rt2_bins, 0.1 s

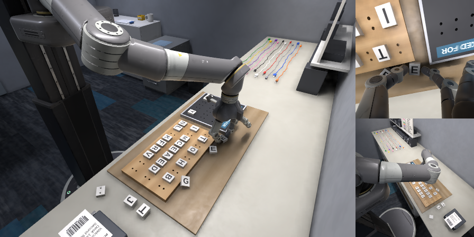R 644 132 819, 0 0 -100, 44 90 0, 31, tips 0 -28 176, 30 123 159, 0 27 178, -30 125 157. Camera 755 -492 1373, -36 71 -60, 90 44 -2

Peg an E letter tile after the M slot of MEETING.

0 128 128 128 128 128 128 201 128 128 128 128 128 128 128 128 128 128 128 128
